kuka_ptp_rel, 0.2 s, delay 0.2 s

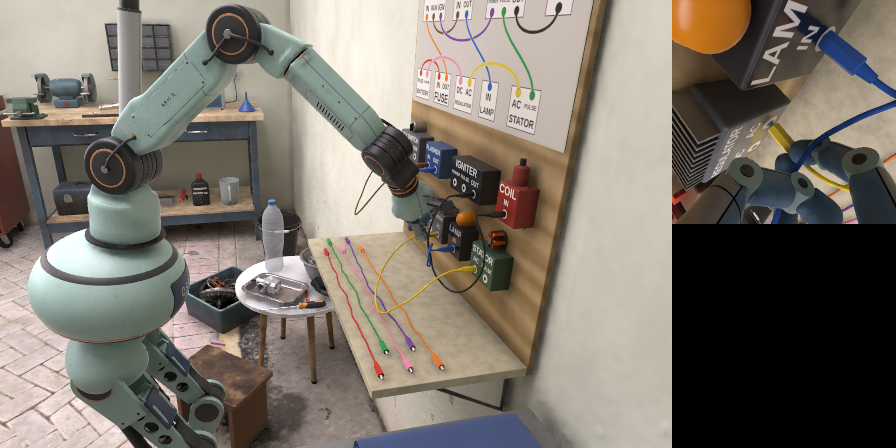R joints 17 34 91 -124 -39 -70, 629 -70 140, 48 37 -80, -84 -8 -54, 20, tips 0 28 100, 4 12 144, -12 9 146. Torso joints 280. Base. Camera 329 -1035 547, 9 92 -37, 100 -9 1

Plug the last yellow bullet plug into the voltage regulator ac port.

PTP_REL {A1 -0.02, A2 0.08, A3 -0.11, A4 -0.07, A5 -0.02, A6 0.09}
GRIP(30.1)
SET_thumb({thumb_x 0.0, thumb_y 0.4, thumb_z 1.1})
SET_index({index_x 3.2, index_y -3.3, index_z 2.0})
SET_middle({middle_x 1.1, middle_y -1.5, middle_z 0.4})
